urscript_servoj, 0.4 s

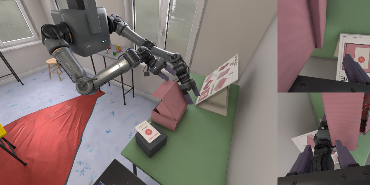R joints 47 8 -44 95 -40 -66 -3, 635 67 1034, 76 32 -57, -61 3 -79, 54. L joints 58 11 -43 47 -36 -46 63, 790 133 888, 63 -7 -78, 11 99 0, 94. Torso joints 396. Base. Camera 871 -564 1420, -47 63 -62, 81 59 -2
servoj([0.8283, 0.1471, -0.7755, 1.6561, -0.7026, -1.1537, -0.0538]) # right
rq_move(108) # right
servoj([1.0197, 0.1848, -0.7427, 0.8228, -0.6231, -0.8101, 1.1039]) # left
rq_move(0) # left
set_torso([0.396])
set_base([0.000, 0.000, 0.0000])

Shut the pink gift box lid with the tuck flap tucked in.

servoj([0.8343, 0.1216, -0.7481, 1.6359, -0.7706, -1.1666, -0.0709]) # right
servoj([1.0202, 0.1847, -0.7425, 0.8220, -0.6234, -0.8096, 1.1035]) # left
set_base([0.000, 0.000, 0.0003])
